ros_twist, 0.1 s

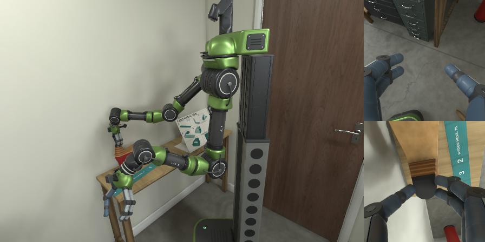R 744 -159 227, -2 2 -100, -71 70 3, 28, tips 0 -22 144, 12 24 146, -12 23 146. L 467 512 298, 11 66 -74, 93 -33 -16, 64, tips 0 41 146, 12 -40 146, -12 -40 147. Base. Camera 160 1003 830, 10 -93 -36, -99 -8 -6

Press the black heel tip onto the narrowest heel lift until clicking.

right_twist: {linear: {x: -0.001, y: 0.000, z: 0.013}, angular: {x: 0.00, y: 0.00, z: 0.00}}
right_gripper: {position: 0.031}
right_thumb: {thumb_x: 0.000, thumb_y: -0.014, thumb_z: 0.002}
right_index: {index_x: 0.000, index_y: 0.013, index_z: 0.002}
right_middle: {middle_x: 0.000, middle_y: 0.014, middle_z: 0.002}
left_twist: {linear: {x: 0.000, y: 0.000, z: 0.000}, angular: {x: 0.00, y: 0.00, z: 0.00}}
left_gripper: {position: 0.064}
left_thumb: {thumb_x: 0.000, thumb_y: 0.000, thumb_z: 0.000}
left_index: {index_x: 0.000, index_y: 0.000, index_z: 0.000}
left_middle: {middle_x: 0.000, middle_y: 0.000, middle_z: 0.000}
cmd_vel: {linear: {x: 0.000, y: 0.000}, angular: {z: 0.00}}
